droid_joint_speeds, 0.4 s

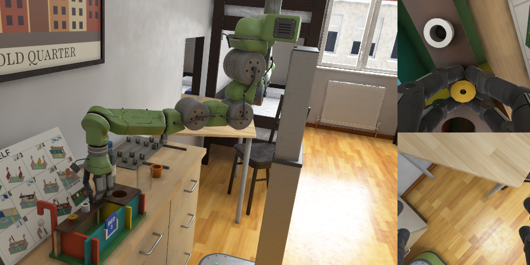R joints 91 -7 95 17 55 -108 82, 161 -721 225, 34 -28 -90, -71 -71 -5, 126, tips 18 -74 147, 18 74 147, -18 74 147, -18 -74 147. L joints 42 5 75 15 38 -116 151, 446 527 113, 0 0 -100, 90 -43 0, 0, tips 18 8 146, 18 -7 147, -18 -9 147, -18 9 147. Torso joints 760. Base. Camera -92 1393 686, 24 -92 -32, -96 -28 9

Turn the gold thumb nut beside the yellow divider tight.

[0.00, 0.00, 0.00, 0.00, 0.00, 0.00, 0.00, 0.00, 0.000, 0.000, 0.000, 0.000, 0.000, 0.000, 0.000, 0.000, 0.000, 0.000, 0.000, 0.000, 0.01, 0.02, -0.05, 0.06, 0.05, -0.07, -0.55, 1.00, 0.000, -0.024, -0.012, 0.000, 0.036, -0.019, 0.000, 0.035, -0.019, 0.000, -0.035, -0.018, 0.000, 0.000, 0.000, 0.000]
